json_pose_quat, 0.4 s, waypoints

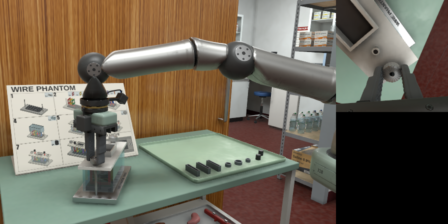R 764 -78 982, 0 0 -100, -68 74 0, 27. Base. Camera 739 644 1242, -21 -96 -19, -98 21 4
{"arm": {"position": [0.764, -0.078, 0.982], "rotation": [0.001, 0.363, -0.932, 0.001], "gripper": 0.027}, "base": [0.000, 0.000, 0.000]}

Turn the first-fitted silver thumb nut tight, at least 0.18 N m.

{"arm": {"rotation": [0.000, 0.434, -0.901, 0.001], "gripper": 0.042}}
